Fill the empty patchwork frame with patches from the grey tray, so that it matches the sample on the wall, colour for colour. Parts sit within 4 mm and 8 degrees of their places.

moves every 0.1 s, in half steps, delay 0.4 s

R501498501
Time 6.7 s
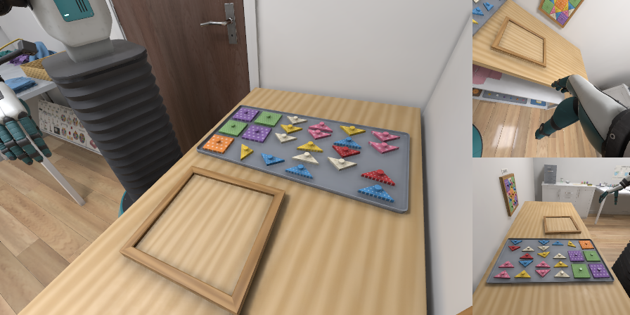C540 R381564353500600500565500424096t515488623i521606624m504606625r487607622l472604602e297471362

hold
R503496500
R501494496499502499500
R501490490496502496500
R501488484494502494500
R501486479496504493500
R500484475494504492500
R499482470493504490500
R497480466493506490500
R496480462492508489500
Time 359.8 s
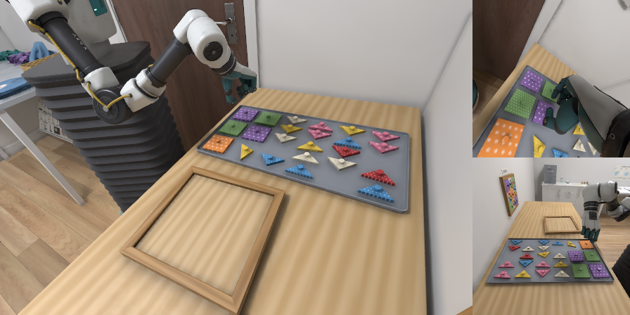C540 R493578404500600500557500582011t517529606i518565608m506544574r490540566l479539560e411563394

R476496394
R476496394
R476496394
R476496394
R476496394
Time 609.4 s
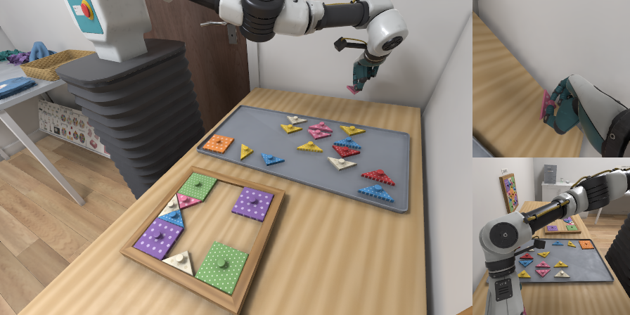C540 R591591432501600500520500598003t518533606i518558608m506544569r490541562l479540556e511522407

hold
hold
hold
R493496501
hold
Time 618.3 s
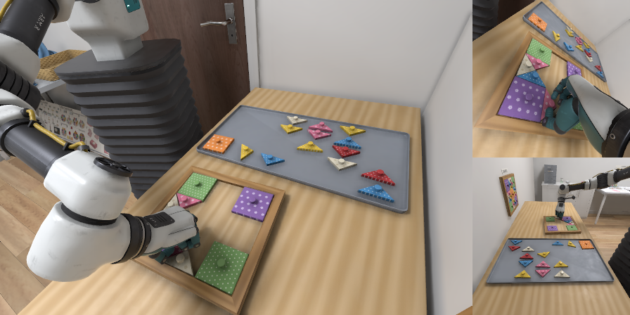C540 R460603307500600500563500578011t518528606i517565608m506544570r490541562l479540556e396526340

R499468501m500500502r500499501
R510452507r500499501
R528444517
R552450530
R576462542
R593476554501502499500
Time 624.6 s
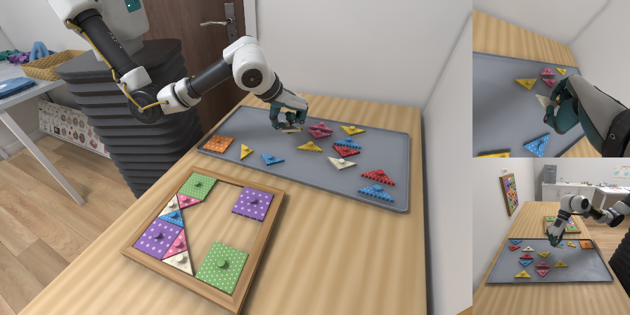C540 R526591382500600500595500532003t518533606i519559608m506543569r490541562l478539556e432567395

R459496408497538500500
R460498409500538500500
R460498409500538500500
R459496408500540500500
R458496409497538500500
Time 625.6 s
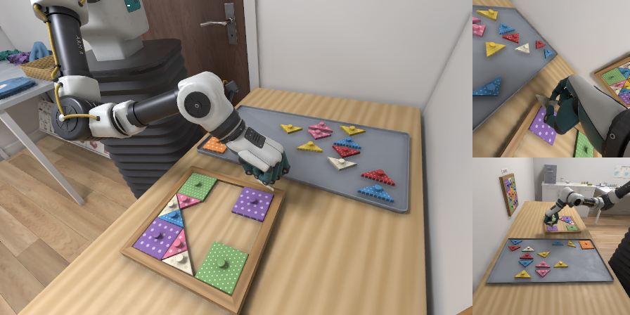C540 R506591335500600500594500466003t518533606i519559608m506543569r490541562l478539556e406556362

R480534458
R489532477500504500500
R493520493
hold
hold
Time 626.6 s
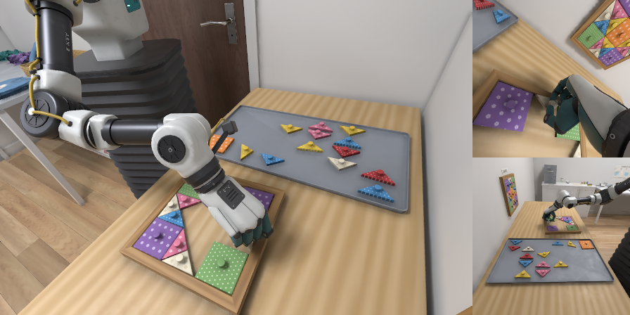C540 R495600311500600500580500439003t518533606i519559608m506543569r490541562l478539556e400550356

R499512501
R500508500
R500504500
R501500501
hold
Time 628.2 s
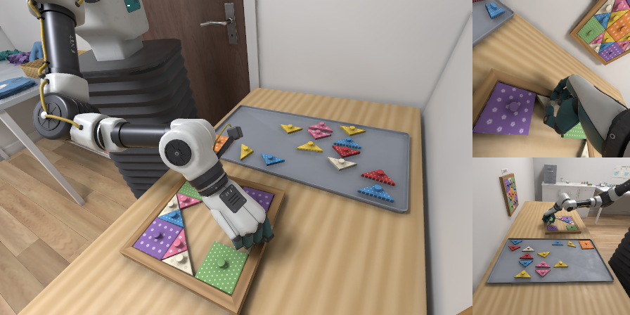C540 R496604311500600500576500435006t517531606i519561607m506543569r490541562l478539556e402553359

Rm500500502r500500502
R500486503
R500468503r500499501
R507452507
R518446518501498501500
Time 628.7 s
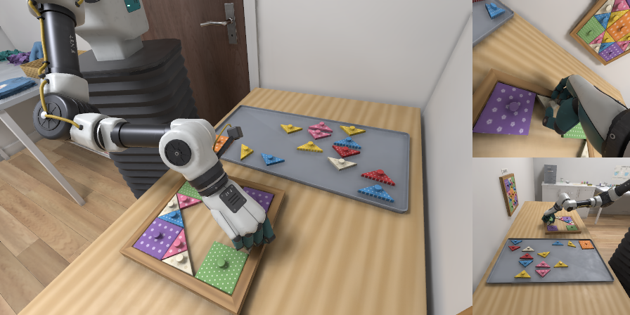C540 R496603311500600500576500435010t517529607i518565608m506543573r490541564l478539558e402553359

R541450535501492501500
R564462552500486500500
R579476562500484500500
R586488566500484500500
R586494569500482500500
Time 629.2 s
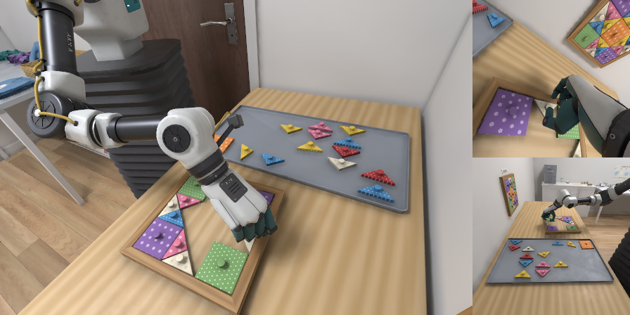C540 R497596312500600500576500435010t517529607i518565608m506543574r490540566l479539559e402551357

R585496568499482501500
R585496568499482499500
R586496569499482499500
R583496569500482500500
R586494569500484500500
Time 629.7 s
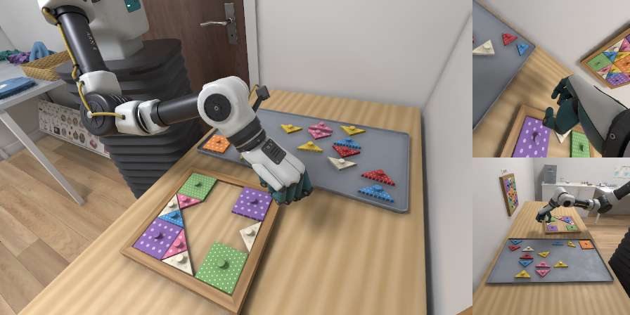C540 R516591327500600500584500446010t517529607i518565608m506543574r490540566l479539559e422558369

R585498568499484499500
R583506566499484499500
R576516562500484500500
R561526552500488500500
R544534538499492499500
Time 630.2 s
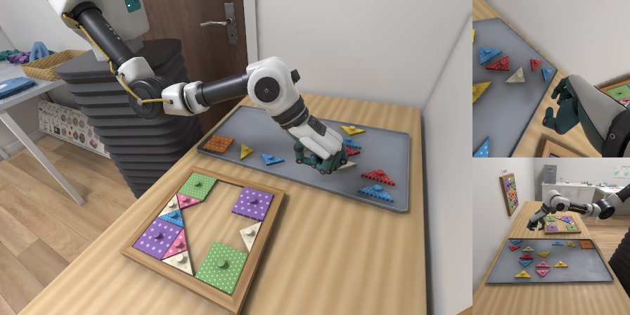C540 R538591344499600500591501459010t517529607i518565608m506543574r490540566l479539559e444556385

R524536521
R510524510
R500510503
hold
R497496503
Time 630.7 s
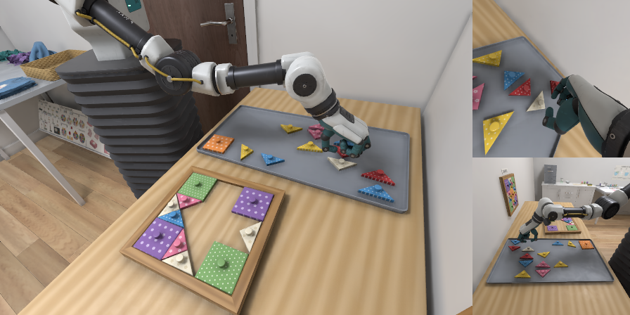C540 R556597358499600500596501470010t517529607i518565608m506543574r490540566l479539559e460546395

hold
R497498503
R499510501
R499522501
R499526501
R499520501
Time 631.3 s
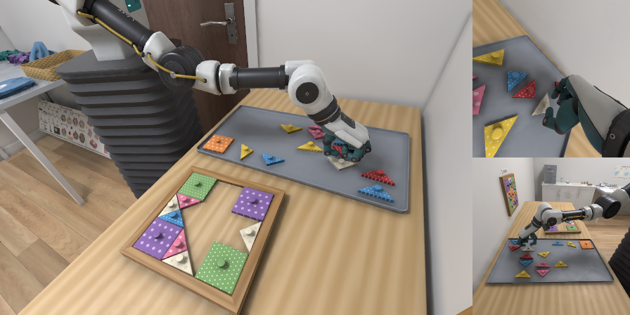C540 R558600359500600500596500471010t517529607i518565608m506543574r490540566l479539559e461545396

R497508503
R497500503
hold
Rt500505500i500495500
hold
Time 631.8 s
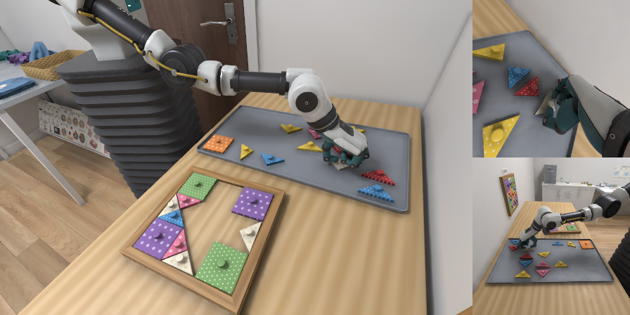C540 R558606358500600500596500471010t517529607i518565608m506543574r490540566l479539559e462544396

Ri500495500
Rt500502500i500495500
Rt500497500i500499500
Rt500499499i500499499m500500499r500500499l500500499
R497494503m500500498r500501498l500500498
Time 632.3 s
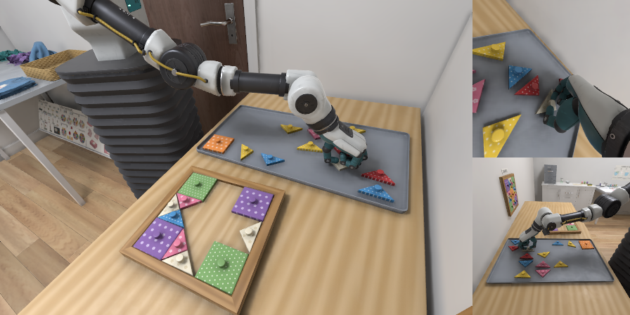C540 R558606358500600500596500471005t517533607i518561608m506543574r490540566l479539559e462544396

R497476503t500502499i500498499m500500497r500500497
R496456501r500500497l500500498
R484440499m500500498r500501498
R470438496i500498500
R442446490500498500500
R418456483
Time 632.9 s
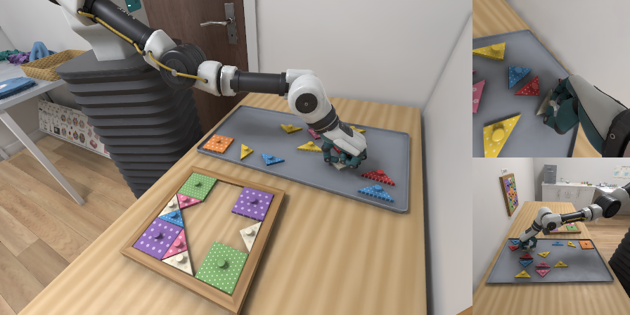C540 R558605359500600500596500471004t517532606i518559607m506543572r490540564l478539558e462544396

R400474482501498501500t500501500i500497499
R394484479501498501500
R393494480501496501500
R391498479
R391498479
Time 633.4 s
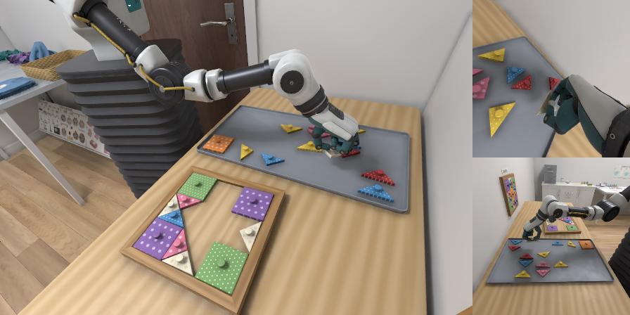C540 R547592356500600499596500471003t517533606i518559608m506543570r490541562l478539556e451554393

R393498477500498500500
R394496479
R394498479501496501500
R394502479
R395510480
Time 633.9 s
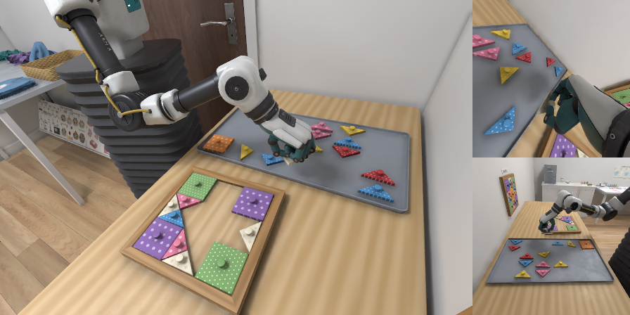C540 R521591351500600500596500473003t517533607i518558608m506543570r490541562l478539556e424564381

R411522484500498500500
R434530490
R458532494
R477530497501500501500
R490520499
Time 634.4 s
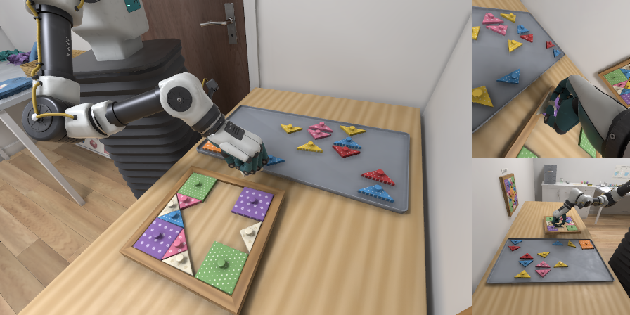C540 R494592345500600499597500475003t517533607i518558608m506543570r490541562l478539556e391552358

hold
hold
hold
hold
hold
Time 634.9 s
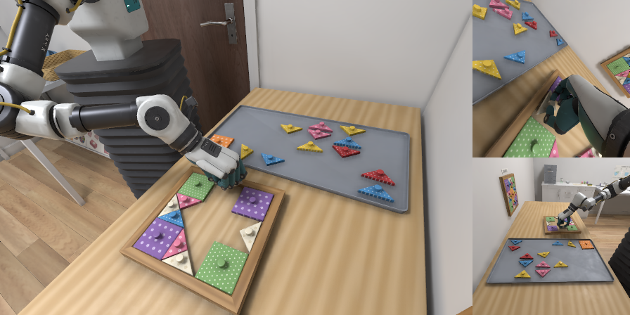C540 R484599343500600500597500476003t517533607i518558608m506543570r490541562l478539556e380543352

R504498501
hold
R501498501
hold
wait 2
R500500503500504500500
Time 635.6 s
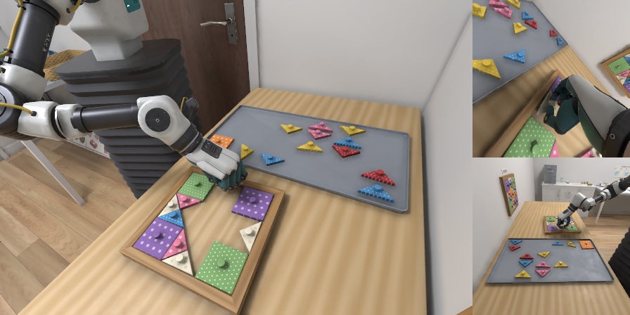C540 R484600343500600500597500476003t517533607i518558608m506543570r490541562l478539556e380543353

R500504503500510500500
R500510503
R500512503
R500510503
R500506503
R500504503
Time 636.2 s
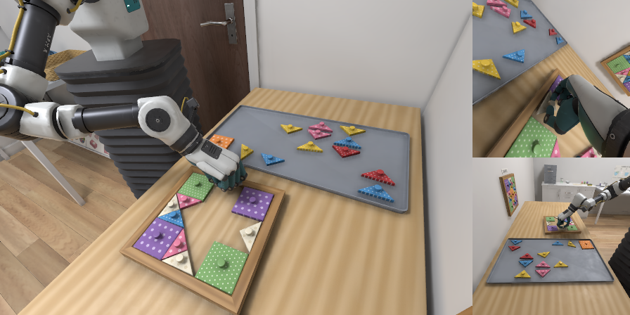C540 R484600343500600500596500473003t517533607i518558608m506543570r490541562l478539556e380545354

R503502503
hold
hold
hold
Ri500499499
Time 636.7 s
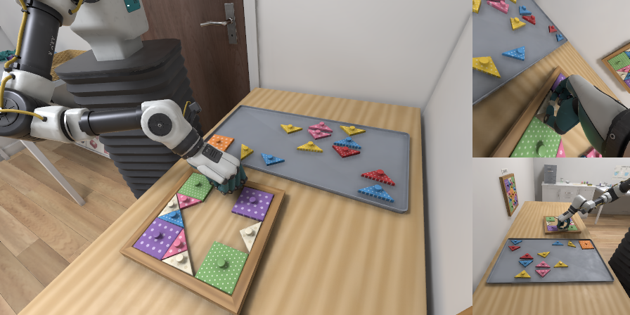C540 R484603343500600500596500471003t517533607i518558608m506543570r490541562l478539556e380548357

Rt500499500i500499500
Rt500497500i500502500
Rt500495500i500504500
Rt500495501i499505500
Rt500499500i499505500m500500502r500500501l500500501
Rm500500503r500500502l500500502
Rm500500503r500499503
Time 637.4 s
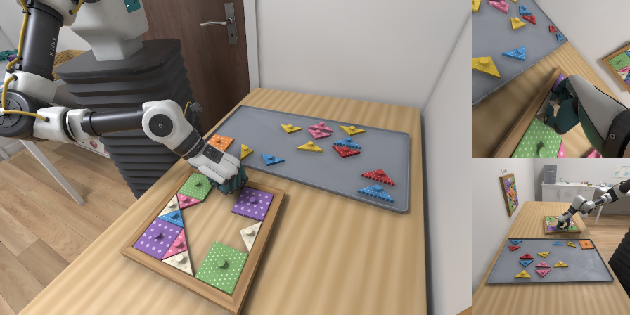C540 R484603344500600500596500471005t517531607i518559608m506543570r490541562l478539556e381549358

Rm500500502r500500502l501500502
Rr500500502
R500486503m500501501r500500501
R499468501
R508452508
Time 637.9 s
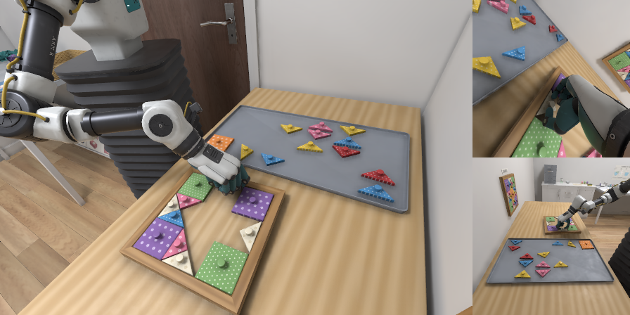C540 R484603344500600500596500471011t517529607i517565608m506543573r490541565l478539558e381549357

R524446521
R545452540
R565464557
R579480568500502500500
R586494575
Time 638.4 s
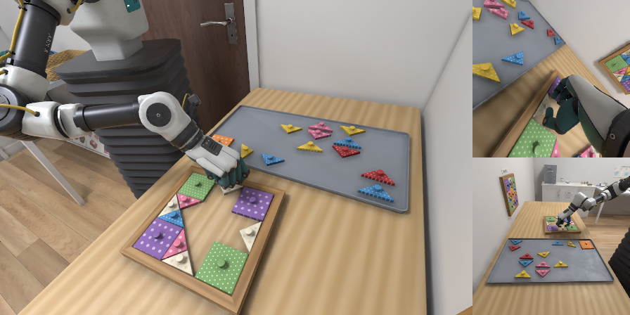C540 R485597344500600500596500471011t517529607i517565608m506544574r490541566l479539559e380544354

R585508574
R575526566
R554536551
R533540533
R514530517
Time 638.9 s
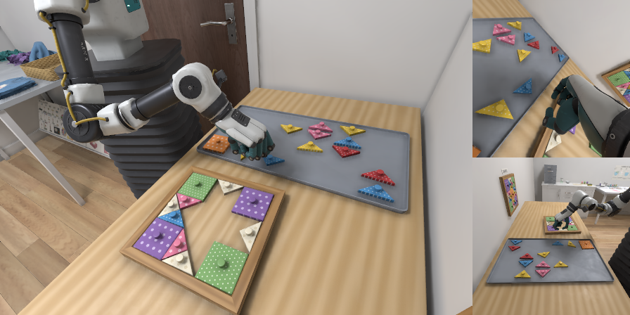C540 R502592359500600500596500471011t517529607i517565608m506544574r490541566l479539559e401565375

R503514506
R500502503
hold
hold
hold
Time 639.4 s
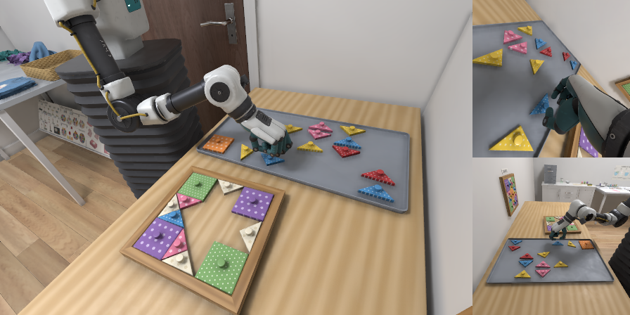C540 R513600368500600500596501471011t517529607i517565608m506544574r490541566l479539559e416572396

hold
hold
R497496500
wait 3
R497510503
R499522504
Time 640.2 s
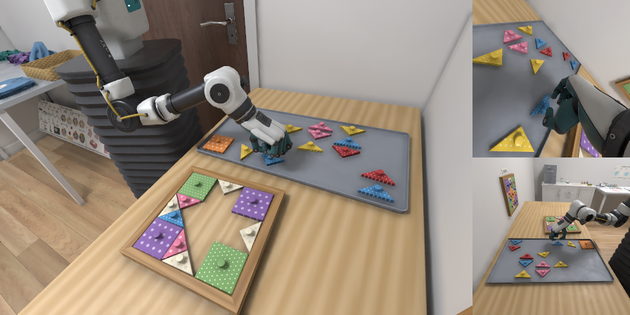C540 R513601368500600500596500471011t517529607i517565608m506544574r490541566l479539559e416572396

R499526504
R499520501
R499512501
hold
hold
Rt500505500i500495500
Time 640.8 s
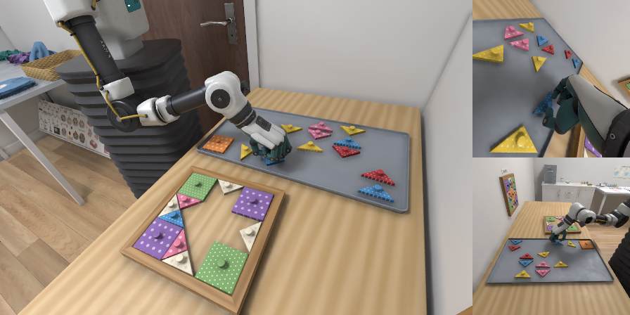C540 R513604369500600500596500471011t517529607i517565608m506544574r490541566l479539559e415572397

hold
Ri501495500
Rt500497500i501495500
Ri500499500
Rt500500499i500499499m500500499r500500499l500500499
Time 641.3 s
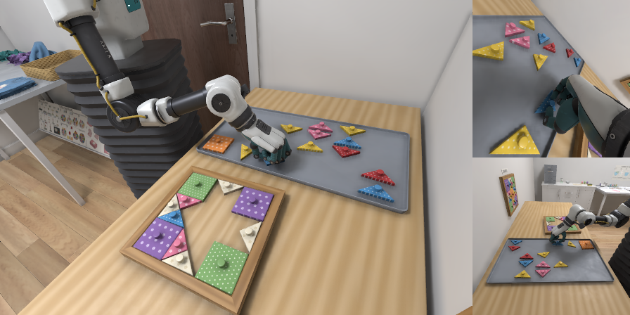C540 R513606368500600500596500471007t517531607i518563608m506544574r490541566l479539559e414572397

R499494501m500500497r500500498l500500498
R499476501i500498499r500500497
R497456500t500502499m500500497l500500498
R494440489r500500498
R487440473500498500500
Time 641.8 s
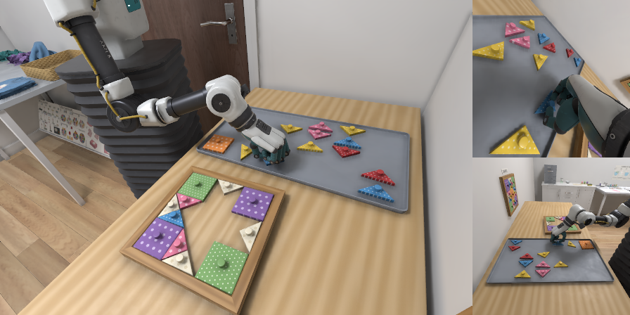C540 R513606368500600500596500471006t517531606i518559608m506544573r490541565l479539559e414572397

R477446446500496500500i500498499
R467456422500494500500t500501500
R460472407500494500500
R458486404500494500500
R456494402500494500500
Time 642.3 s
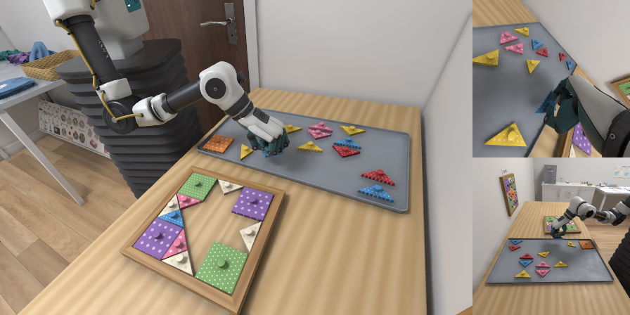C540 R511595365500600500596500471004t517533606i518559608m506544570r490541562l478539556e414571392

R459496402500492500500
R458502401500492500500
R459508405500494500500
R465518417500496500500
R473528436500496500500
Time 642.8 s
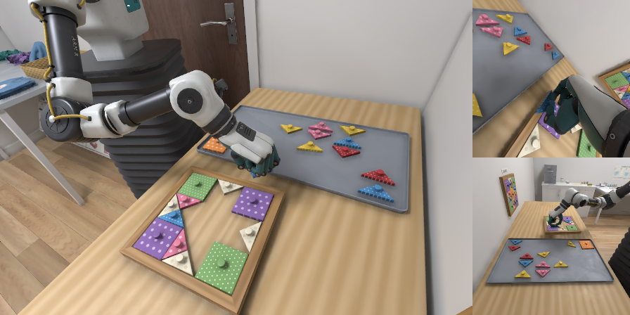C540 R501591341500600500597500477004t517533606i518559608m506544570r490541562l478539556e401557363

R483534460
R490532479
R496518493
hold
R499496501499500499500
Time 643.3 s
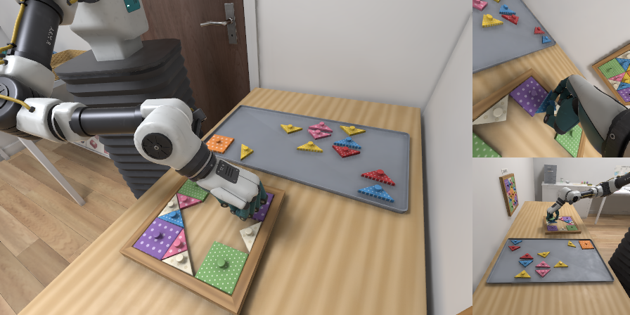C540 R493596320499600500598501482004t517533606i518559608m506544570r490541562l478539556e392539347

hold
hold
hold
R499500504500504500500
R499504504500508500500
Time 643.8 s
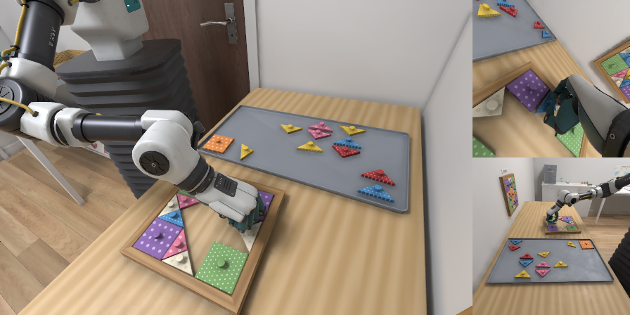C540 R492600318500600500598500482003t517533606i518559608m506544570r490541562l478539556e393541348

R499510504500508500500
R500512503
R503510503
R504506501
R504504501
R504502501
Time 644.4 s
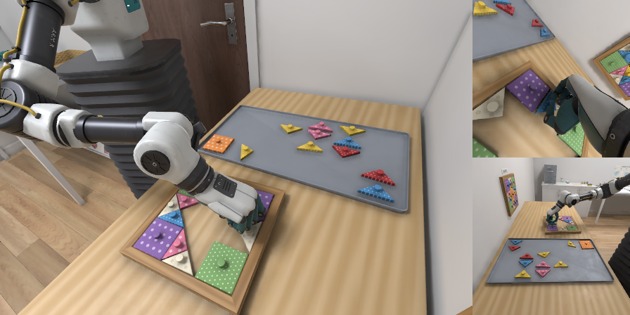C540 R492601318500600500598500478003t517533606i518559608m506544570r490541562l478539556e392542349

hold
hold
hold
hold
Ri500499500
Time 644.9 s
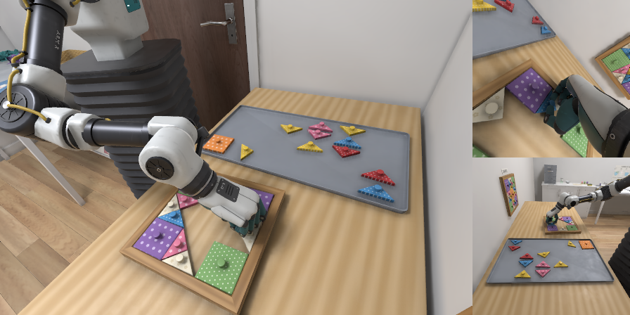C540 R493604318500600500597500477003t517533606i518559608m506544570r490541562l478539556e394545351

R500496503t500499500i500501500
Rt500496500i500503500
Rt500495500i500505500
Ri499505500
Rt500499500m500500502r500500502l500500502
Rm500500503
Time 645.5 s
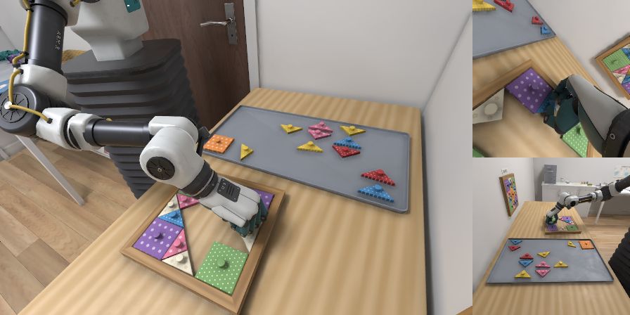C540 R493604318500600500597500477005t517532606i518559608m506544570r490541562l478539556e394545352

Rm500500503r500500502
Rm500500502r500500502l501500501
R499492501m500500502l501500501
R499478501
R501460504r500500501l500500501
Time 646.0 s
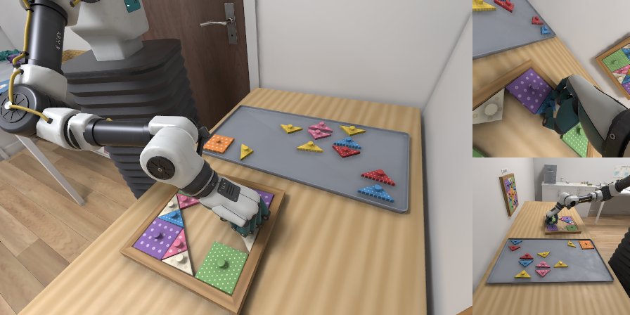C540 R493604318500600500597500477011t517528606i517565608m506544572r490540564l478539558e394545352

R511446517
R525446537500502500500
R545456559500504500500
R562468579500506500500
R569482589500506500500
R571492593500508500500
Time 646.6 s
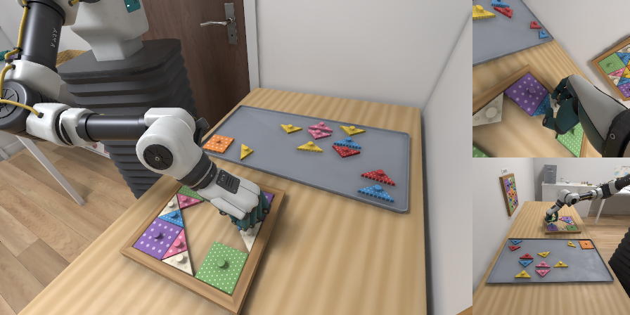C540 R494597319500600500597500477011t517528606i517565608m506544574r490540566l479539560e393542349

R571496593500508500500
R571496591499508501500
R572496592500506500500
R569498592500506500500
R569498592500508500500
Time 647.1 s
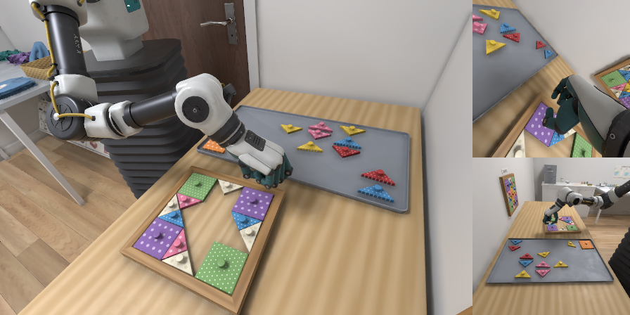C540 R508591338500600500596500472011t517528606i517565608m506544574r490540566l479539560e408557364

R571496593500508500500
R569496592500508500500
R568498591497506500500
R569502592499506499500
R568508591499508499500
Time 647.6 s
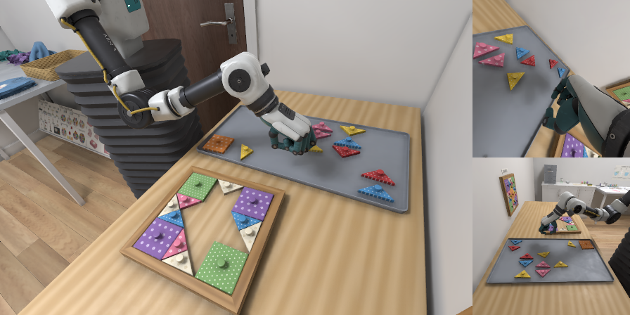C540 R527591360500600500594500466011t517528606i517565608m506544574r490540566l479539560e431566392

R558520578
R547532564500504500500
R528538540
R514534523
R503520508
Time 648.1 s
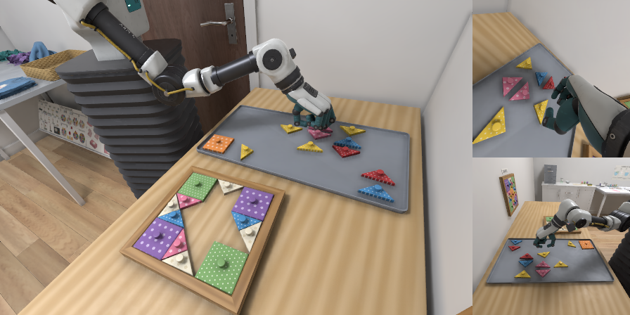C540 R544592383500600500592500460011t517528606i517565608m506544574r490540566l479539560e447561414

hold
hold
hold
R499510501
R500522503
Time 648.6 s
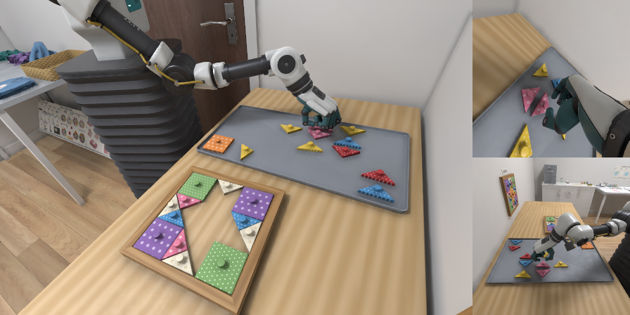C540 R552600393499600500591501459011t517528606i517565608m506544574r490540566l479539560e452557420

R497528503
R499518501
R499510501
hold
hold
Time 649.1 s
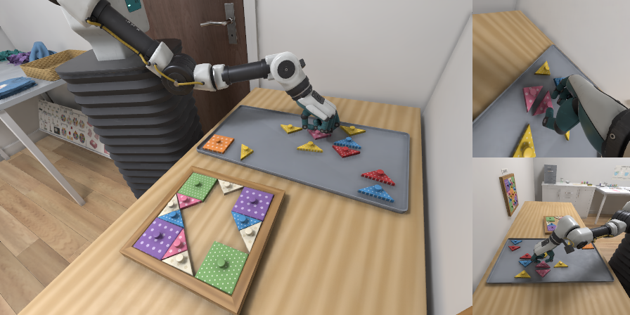C540 R552604393500600500591500459011t517528606i517565608m506544574r490540566l479539560e452557420

Rt500505500i500495500
hold
Ri500495500
Ri500495500
Rt500498500i500495500
Rt500499499i500499499m500500499r500500499l500500499
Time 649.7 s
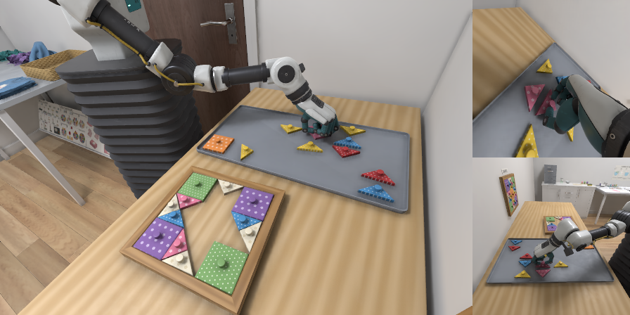C540 R552606393500600500591500459008t517531606i518563608m506544574r490540566l479539560e452557420

R497494503m500500497r500500498l500500498
R497478503t501503499i501498499r500500497l501500497
R497456500500502500500m500500497r500500497
R487440490499506499500i500498500
R473436479499514499500t500501500i500498499l500501499
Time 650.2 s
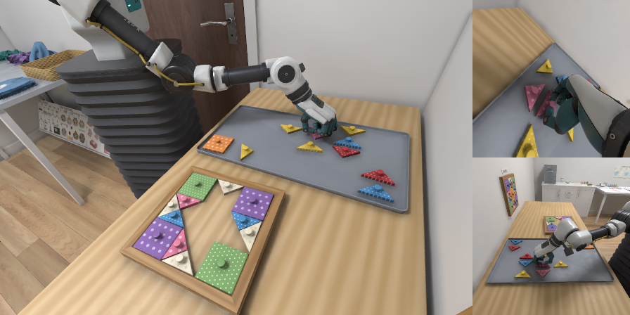C540 R552606393500600500591500459005t517531606i518558608m507544574r490540566l478539559e452557420

R455446466500524500500m500500499r500501499
R443458455501534501500
R438476449500540503500
R436488448499542501500
R435494446499540501500
